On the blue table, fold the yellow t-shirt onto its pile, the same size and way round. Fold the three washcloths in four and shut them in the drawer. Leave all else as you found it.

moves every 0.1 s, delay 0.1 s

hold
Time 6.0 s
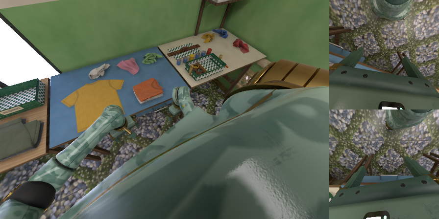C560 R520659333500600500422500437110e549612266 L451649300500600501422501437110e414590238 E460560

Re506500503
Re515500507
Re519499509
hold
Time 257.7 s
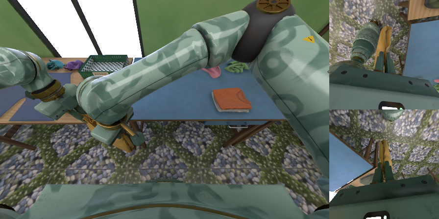C555 R460590292478597510461500408007e540519307 L428590305523597491539500592006e365534258 E500554

R501500499
hold
L500500500
hold
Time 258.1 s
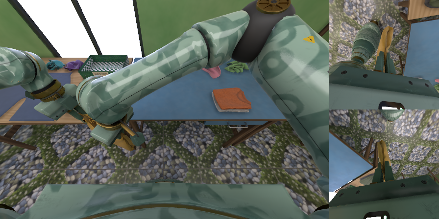C555 R460590291477597509461500408007e540519307 L428590305523597491539499592006e365534258 E500554

hold
hold
hold
hold
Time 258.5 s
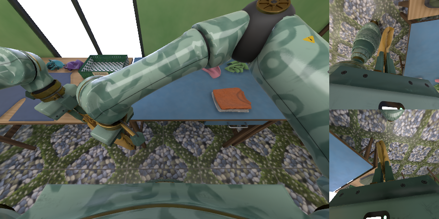C555 R460590291477597509461500408007e540519307 L428590305523597491539499592006e365534258 E500554

B500500499
B502500497
B504500493
B506500488
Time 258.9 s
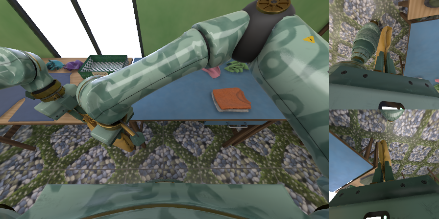C555 R460590292478597510461500408007e540519307 L428590305523597491539499592006e365534258 E500554

B509500484
B511500480
B513500476
B515500472
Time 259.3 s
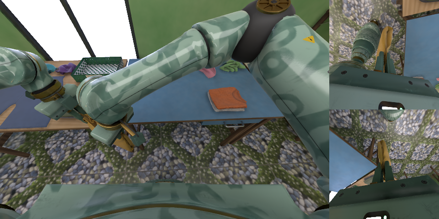C555 R460590291478597509461500408007e540519307 L428590305523597491539499592006e365534258 E500554

B517500469
B519500466
B521500462
B523500459
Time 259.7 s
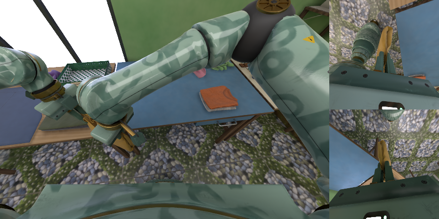C555 R460590291477597509461500408007e540519307 L428590305523597491539499592006e365534258 E500554

B524499456
B525499454
B527500452
B528500449
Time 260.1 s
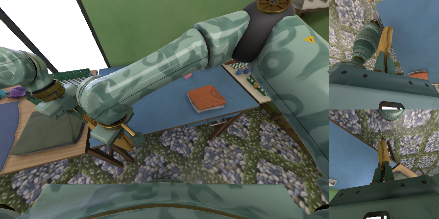C555 R460590291477597509461500408007e540519307 L428590305523597491539500592006e365534258 E500554

B528499448
B529499447
R501499499 B530499446
B530499445
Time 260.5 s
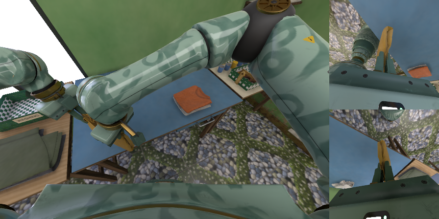C555 R460590291477597509461500408007e540519307 L428590305523597491539500592006e365534258 E500554

B530499444
B531499444
B531499445
B530499446
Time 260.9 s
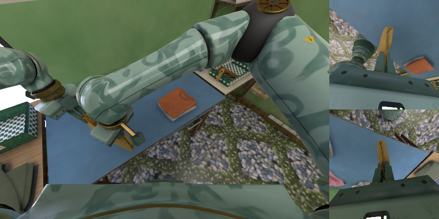C555 R460590291477597509461500408007e540519307 L428590305523597491539500592006e365534258 E500554

B529499447
B528500448
B528500449
B527499451
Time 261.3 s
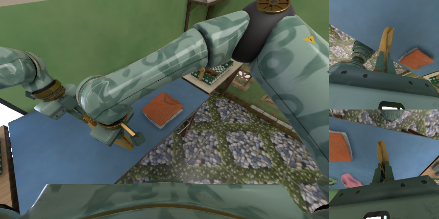C555 R460590291477597509461500408007e540519306 L428590305523597491539500592006e365534258 E500554

B526499453
B524500456
B523500458
B521500461
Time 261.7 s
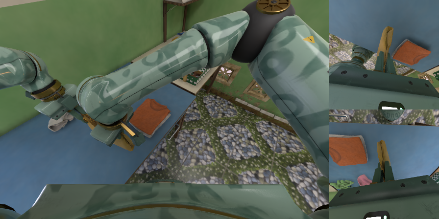C555 R460590291477597509461500408007e540519306 L428590305523597491539500592006e365534258 E500554

B519500465
B518499468
B516499472
B513500475
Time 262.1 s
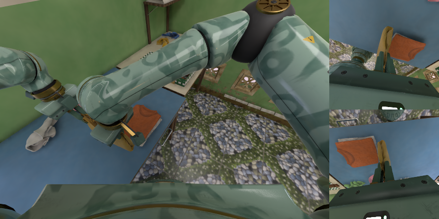C555 R460590291477597509461500408007e540519307 L428590305523597491539500592006e365534258 E500554

B511501479
B509500483
B507500487
B505500492
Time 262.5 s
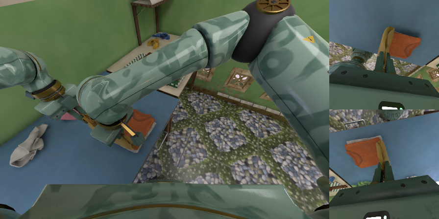C555 R460590291477597509461500408007e540519306 L428590305523597491539500592006e366534258 E500554

L500499499 B503500496
hold
hold
hold
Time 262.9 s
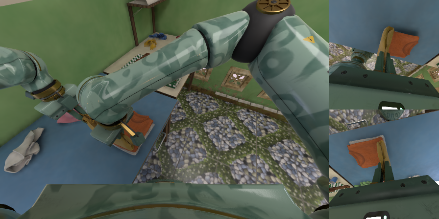C555 R460590291477597509461500408007e540519306 L428590305523597491539500592006e365534258 E500554

hold
hold
hold
hold
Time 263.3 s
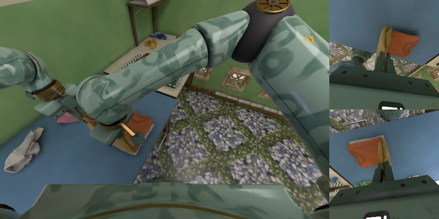C555 R460590291477597509461500408007e540519307 L428590305523597491539500592006e365534258 E500554

hold
hold
hold
hold
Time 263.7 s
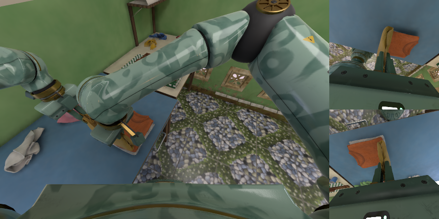C555 R460590291477597509461500408007e540519307 L428590305523597491539500592006e365534258 E500554

hold
hold
R500500499498500501500 L500500498498500501500
R500500498495499502500 L499500496495499502500
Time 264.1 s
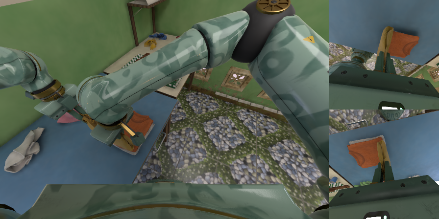C555 R460590291477597509461500408007e540519307 L428590305523597491539500592006e365534258 E500554

R500502498492499503500 L499501496492499503500
R500503497490499504500 L500503496489499504500
R501505497489498505500 L500506496488499505500
R501507498489498505500 L500508496489499505500
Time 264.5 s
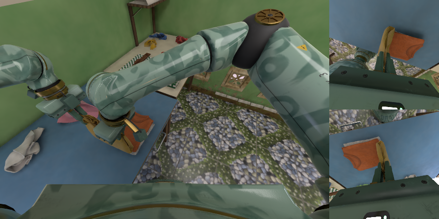C555 R460591291473596498463488408007e544524309 L428591304519596480537512592006e367533262 E500554

R501511499489499505500 L501510497489499505500
R501514499488500505500 L501513499488499505500
R503516503489500504500 L502516504489500504500
R504516508491501503500 L504516508491500503500
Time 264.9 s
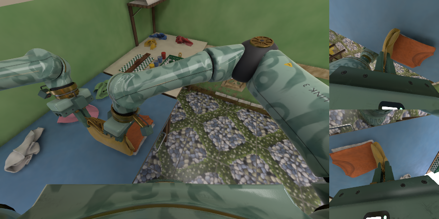C555 R461596290466592481466470411007e550536311 L428596303512592464534530589006e371534271 E500554

R505513512493500503500 L506513513494500503500
R507509516495500502500 L507510516496500502500
R508509518496500501500 L507509518497500501500
R507510519497500501500 L507509518497500501500
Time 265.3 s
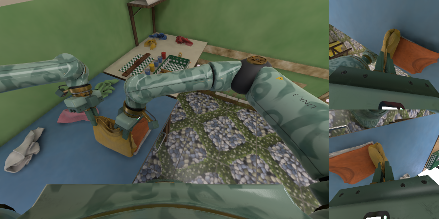C555 R463602296463588472468459415007e555545311 L430602308509588454533541585006e378536282 E500554

R507511518497500502500 L507511518497500502500
R507512517497501502500 L507512517497500502500
R507513517497501501500 L508512516498500501500
R507513516497500501500 L507513517498500501500
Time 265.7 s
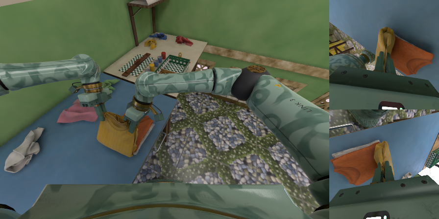C555 R466607304461586467468454417007e559551310 L433607316507586449532546583006e386538290 E500554

R506513515498500501500 L506514516498500501500
R507514516498500501500 L506514516498500501500
R507514515497500501500 L506514515498500501500
R506515515497500501500 L506514515498501501500
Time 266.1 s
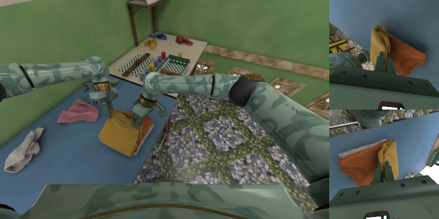C555 R469613311460584464469450419007e560557308 L436613324506584446531550581006e394543297 E500554

R505516515497500501500 L506515515498500502500
R505515515497501501500 L506516515497500502500
R505516513497501501500 L506516514497500502500
R505517512497500501500 L505517513497500502500
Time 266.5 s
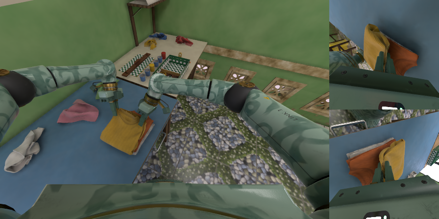C555 R472620318458582460470446421007e558562307 L439620330505581442530554579006e405548303 E500554

R504518512496500502500 L504518511496500502500
R503518510495500502500 L503518510496501502500
R503513507 L502513507497501502500
R502508503498500501500 L502508503498500501500
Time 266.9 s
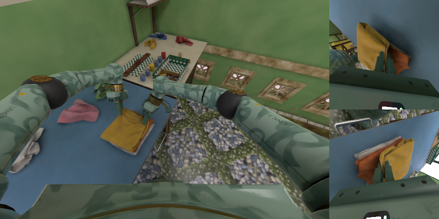C555 R474628323456578455471440425007e553567304 L441628336503578437529560575006e420556307 E500554

R501504500 L501504500499500501500
hold
hold
R500499500
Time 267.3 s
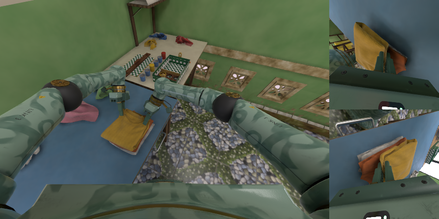C555 R474630324456576453472439426007e551569303 L442631337501576436528561574006e426559307 E500554

hold
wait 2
R501503502 L501503502e506507498
R503506503501500499500 L503506503501500499500e510510498
R504507503502500499500 L504507503502500499500e508507498
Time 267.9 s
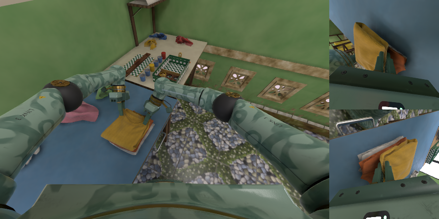C555 R474631325456577453472439426007e550569303 L442631337502577436528561574006e427560307 E500554

R504505503502500499515 L503505502503500500516e502504500
R502502499 L501502498e490501499
R500499496501500499525 L499498496501500499522e481498497
R496496492501500500500 L497495495e477496497
